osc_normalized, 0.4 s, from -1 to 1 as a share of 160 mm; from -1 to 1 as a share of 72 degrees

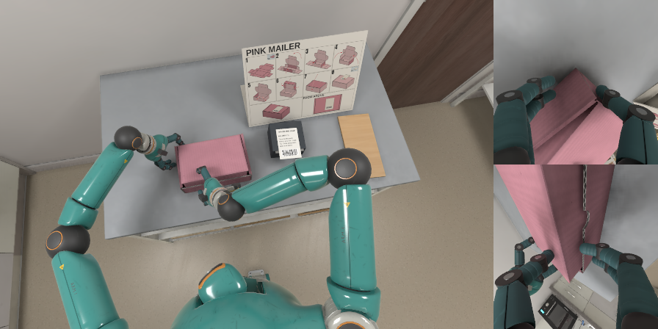R 454 48 957, 55 36 -76, -81 -2 -59, 46, tips 0 -41 145, 12 13 139, -12 32 146. L 588 130 917, 10 -35 -93, 70 -64 32, 59, tips 0 39 145, 12 -38 147, -12 -37 146. Base. Camera 203 -45 1852, 30 -7 -95, -18 -98 1

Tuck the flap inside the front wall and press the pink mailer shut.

[-0.009, 0.002, -0.039, 0.000, 0.000, 0.000, -0.15, 0.000, 0.007, 0.000, 0.000, 0.136, -0.017, 0.000, 0.000, 0.000, 0.012, 0.016, 0.031, 0.000, 0.000, 0.000, 0.07, 0.000, 0.000, 0.000, 0.000, 0.000, 0.000, 0.000, 0.000, 0.000, 0.000, 0.000, 0.000]
